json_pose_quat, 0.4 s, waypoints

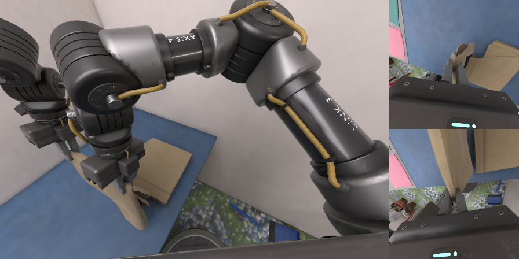R 270 161 292, -23 13 -96, 83 -48 -27, 11. L 378 348 293, -23 13 -96, 84 -48 -26, 9. Base. Camera 130 -5 628, 70 -5 -72, -7 -100 0
{"right": {"position": [0.270, 0.161, 0.292], "rotation": [0.117, -0.858, -0.496, 0.069], "gripper": 0.011}, "left": {"position": [0.378, 0.348, 0.293], "rotation": [0.116, -0.858, -0.495, 0.067], "gripper": 0.009}, "base": [0.000, 0.000, 0.000]}

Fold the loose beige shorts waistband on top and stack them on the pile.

{"right": {"position": [0.272, 0.159, 0.261], "rotation": [0.140, -0.856, -0.491, 0.082], "gripper": 0.007}, "left": {"position": [0.379, 0.347, 0.260], "rotation": [0.119, -0.860, -0.492, 0.070], "gripper": 0.005}, "base": [0.000, 0.000, -0.001]}
